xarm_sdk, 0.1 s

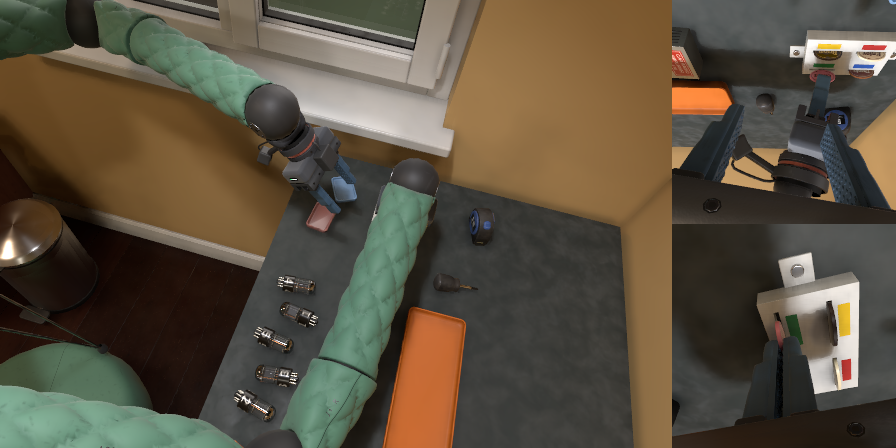R 919 -320 48, 21 15 -97, -59 81 -1, 2. L 797 -254 177, 37 -49 -79, 88 45 13, 60. Camera 415 -652 906, 38 40 -83, 79 -61 6
right.set_servo_cartesian([919.4, -319.9, 48.5, -179.5, 15.1, -143.6])
right.set_gripper_position(16)
left.set_servo_cartesian([797.0, -253.5, 176.5, 170.9, 36.9, 111.6])
left.set_gripper_position(463)

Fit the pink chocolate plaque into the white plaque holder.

right.set_servo_cartesian([919.8, -319.9, 42.5, -179.5, 15.0, -143.6])
right.set_gripper_position(23)
left.set_servo_cartesian([797.1, -253.5, 176.5, 170.9, 37.0, 111.6])
